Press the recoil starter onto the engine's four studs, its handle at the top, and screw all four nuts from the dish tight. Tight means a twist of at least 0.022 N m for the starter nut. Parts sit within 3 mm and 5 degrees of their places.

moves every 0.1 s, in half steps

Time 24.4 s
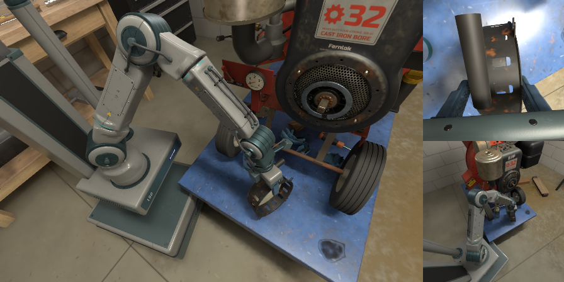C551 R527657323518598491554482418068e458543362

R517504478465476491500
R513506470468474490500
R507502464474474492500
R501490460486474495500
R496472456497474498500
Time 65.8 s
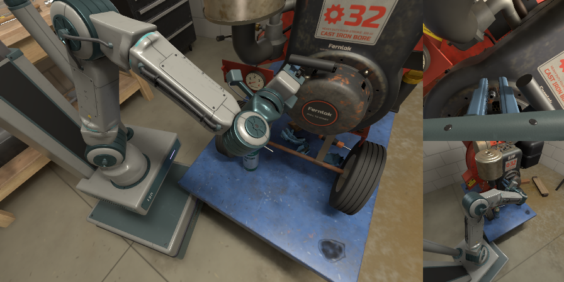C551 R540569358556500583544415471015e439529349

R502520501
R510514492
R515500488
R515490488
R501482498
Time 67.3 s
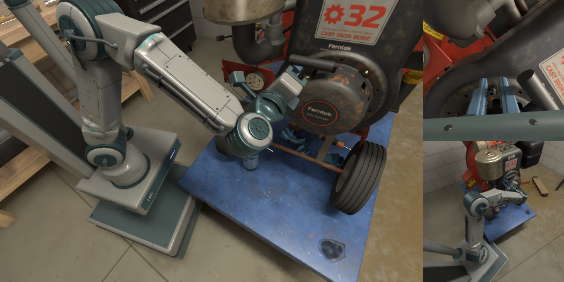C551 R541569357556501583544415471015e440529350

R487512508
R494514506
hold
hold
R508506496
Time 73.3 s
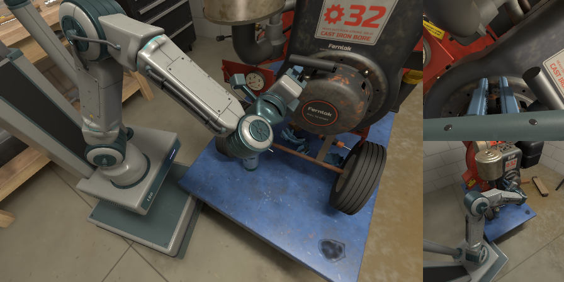C551 R542571357556500583544415470015e442530350

R501484498
R488484507
R486496510
R488512507
R500520500
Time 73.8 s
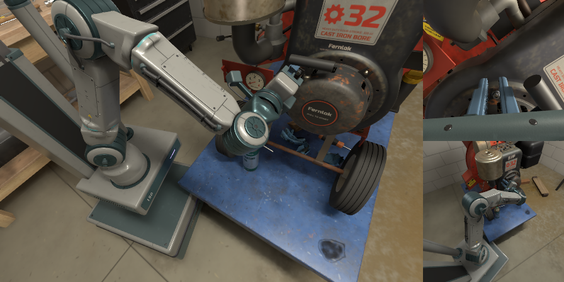C551 R540571359556500583544415470015e439529350

R510514492
R517498490
R516490491
R500482500
R488484507
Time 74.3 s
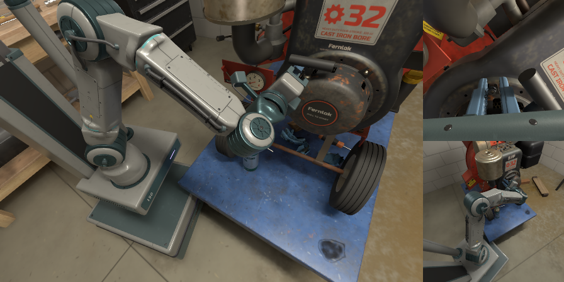C551 R542569358556501583544415471015e441530349

R486496510
R490514508
R500518500e512506508
R510514492
R516500491
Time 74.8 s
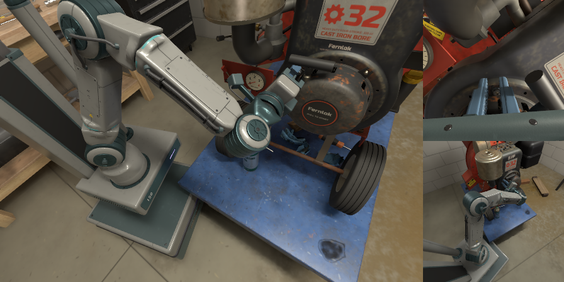C551 R541571358556500583543415470015e441530350

R516490491
R500482500
R488484507
R484494509
R488514507
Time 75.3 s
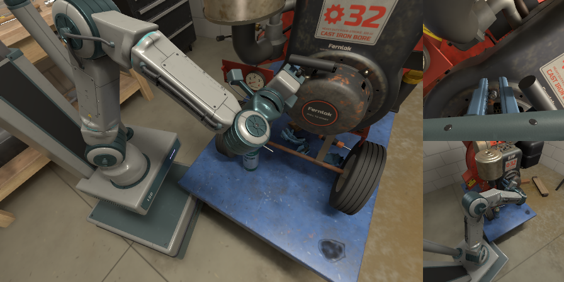C551 R540569359556500583544415470015e440529350

R502520501
R512514493
R514498490
R513490492
R501484498
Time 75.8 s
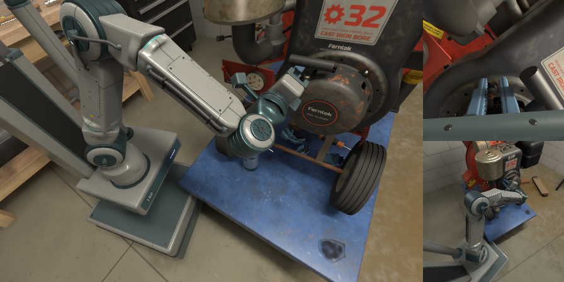C551 R542571357556500583544415471016e442530350

R490484508
R484494509
R488512507
R502520501
R512514493
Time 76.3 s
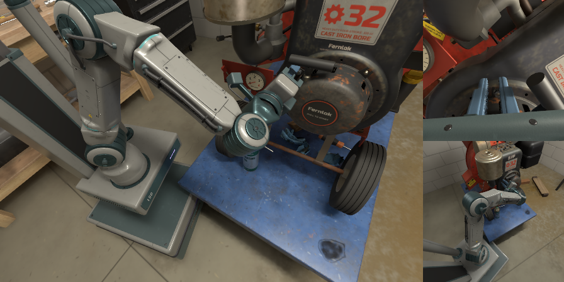C551 R540571359556500583544415470015e440529350

R515498488
R516490487
R505486496
R490484508499502497500
R488490507496502492500
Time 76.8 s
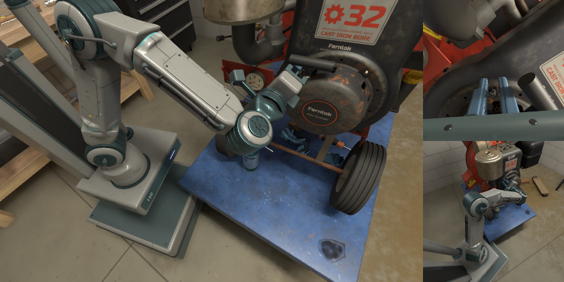C551 R541568358557500582543414471015e440529350

R492504504492500487500
R504516498490500486500e514510507
R511514491490500486500
R512508493494500491500
R505502496
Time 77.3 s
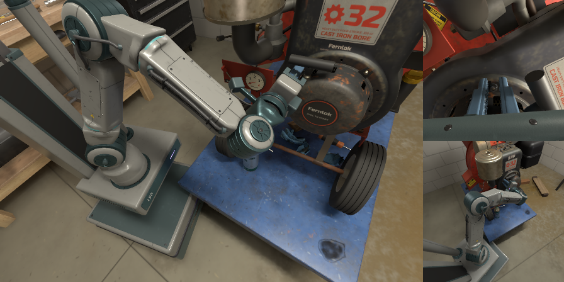C551 R542571357557500582533409477015e442531350

hold
R501500498500500500493
hold
R501500498500500500496
hold
R500500500500500500496
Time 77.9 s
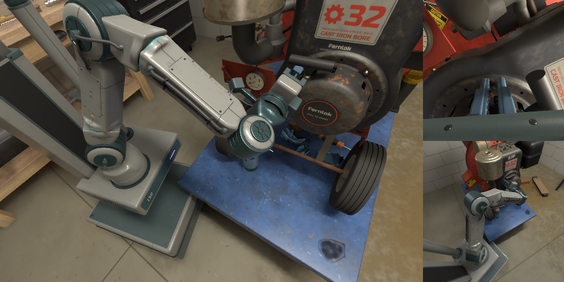C551 R542571357556500583534409478010e443531350

hold
hold
R501498498519500525500
R503498499534500547500
R501498498524500536500
R500498500510500514500
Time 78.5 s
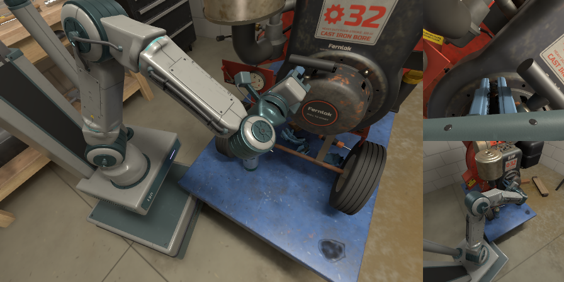C551 R543571357556500583553423465011e443531349

hold
hold
R500498500500500500514
R500498500500500500506
hold
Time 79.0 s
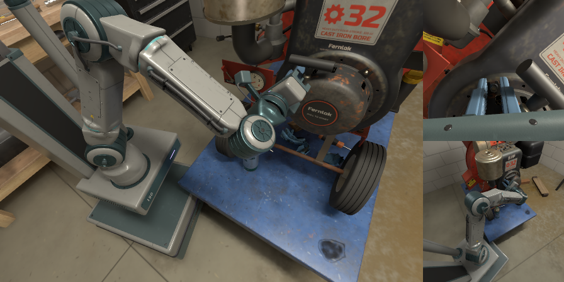C551 R543571357556500583553423464017e442531349

hold
R498502499
R488500489499500497500
R475496476498500496500
R458492455494500494500
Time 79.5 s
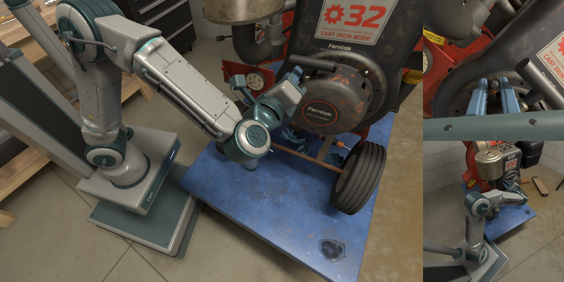C551 R539571354556500583552422465017e441530348

R440490445491500492500
R418490471482494490500e442472492
R401490508473490494500e412464498
R393492529466486496500
R392496531465484495500
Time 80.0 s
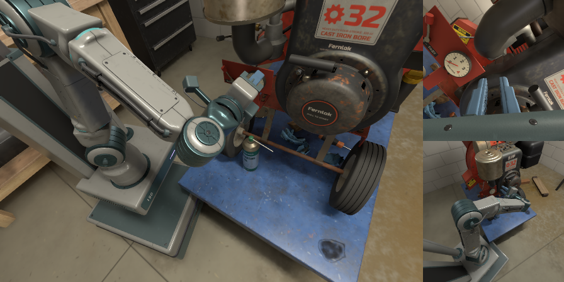C551 R515568352551515585548413487017e422522345

R396502536464482493500
R397508542464482493500
R400512548463482490500
R404516553463480487500
R411524561461478486500
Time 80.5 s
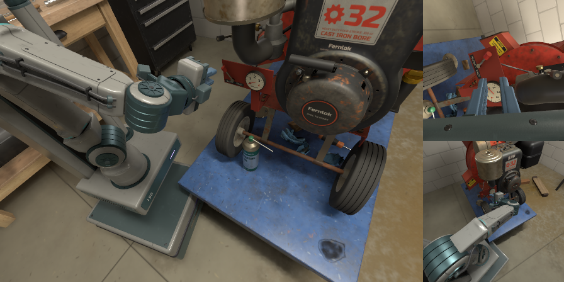C551 R488571364540539583538410524017e387519336

R419532566462478484500
R429540573465478481500
R440546578466478479500
R452552581467478478500
R464556582467476478500
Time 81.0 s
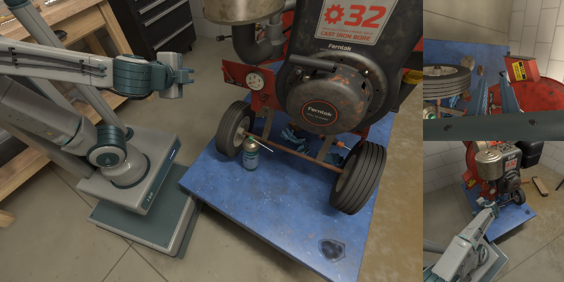C551 R472584385533558575513419557017e369524332

R477560584468476479500
R487564583471478478500
R497566583474480478500
R506568581476480479500
R514570579477480480500
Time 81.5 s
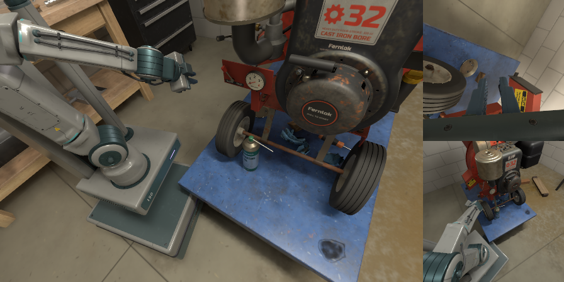C551 R470599405532568566486435575017e379521335

R521570577477480480500
R527570574479482481500
R533572573479482481500
R538572569480482484500
R543572568480482484500
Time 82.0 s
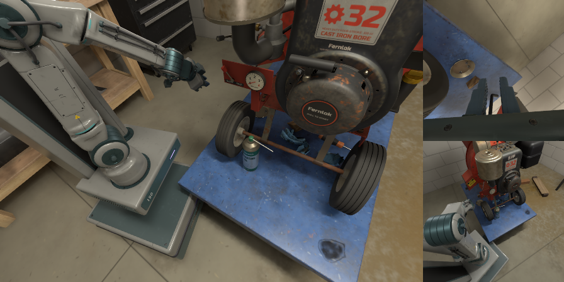C551 R478621427533576556461457581017e403519351

R548572564480484484500
R551572564478484485500
R556572560480482487500e579536587
R557572558481482489500e569544590
R561570553480484491500e556550596
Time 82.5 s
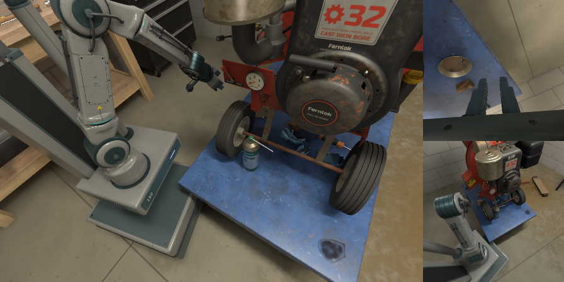C551 R492640443534582546443479579017e425527373

R566570549478484490500e543558601
R568570546478482493500e535566606
R571570541477482494500
R576570534475482498500
R578570528476480500500
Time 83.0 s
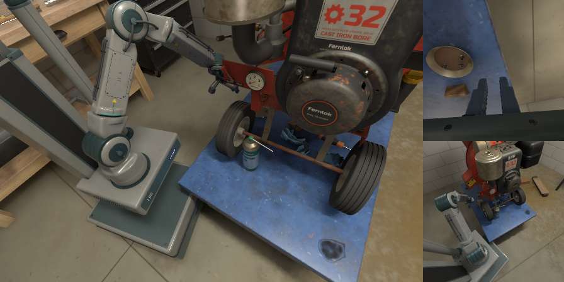C551 R510660454530589533429498570017e434546401

R580568520475480505500
R583566513473478508500
R582562500472478513500
R578556488472478517500
R572546476473480523500
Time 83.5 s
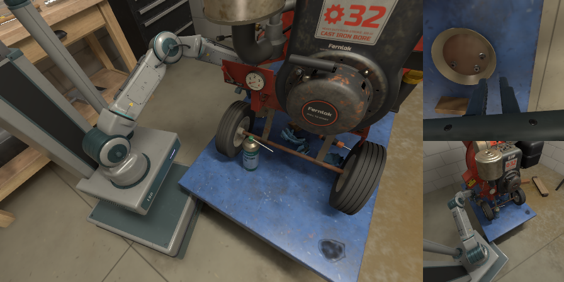C551 R531676455514598514416504554017e450574414

R559536470477482523500
R535518477486490514500
R512504493
hold
hold
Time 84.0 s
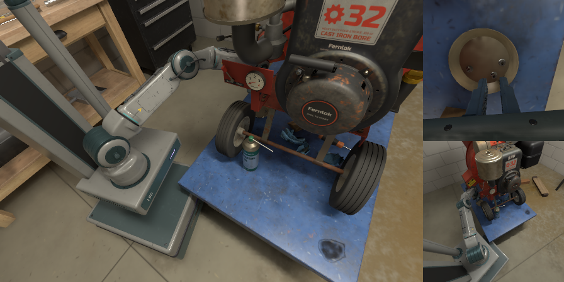C551 R538680451504600505412501548017e461590412

R503524502502498501500
R505548503503496502500
R504552501
R503534502500498500500
R501522503e502522504
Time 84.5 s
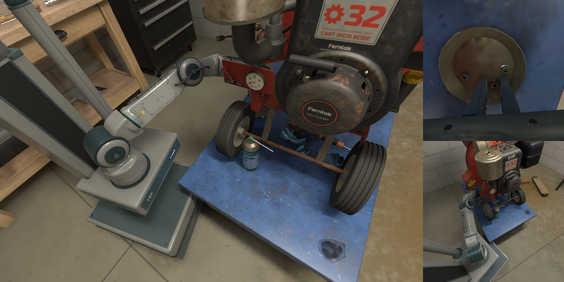C551 R538690452503600506411500546017e464597411

R500514500e499514504
Re498504503
hold
hold
hold
R499500502500500500492
